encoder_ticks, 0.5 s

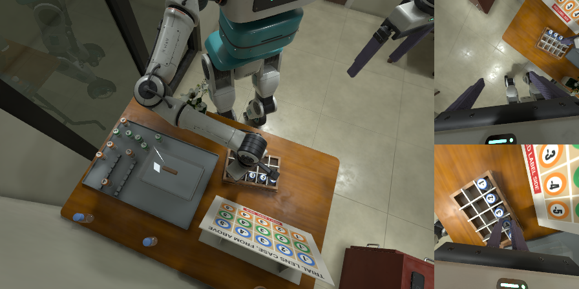R joints 63 44 -73 88 -109 87 23, 500 -255 59, 0 0 -100, 33 -94 0, 22. L joints 106 32 -74 97 -72 112 -109, 420 133 379, 0 0 -100, 0 -100 0, 128. Torso joints 366. Base. Camera 652 -419 852, -34 15 -93, 38 93 1
2766,2546,1217,3053,806,3038,2308,22,3254,2410,1206,3156,1227,3320,808,128,366,0,0,2048

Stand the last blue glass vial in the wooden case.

2765,2546,1217,3053,805,3037,2308,37,3254,2410,1206,3156,1227,3320,808,128,366,0,0,2048
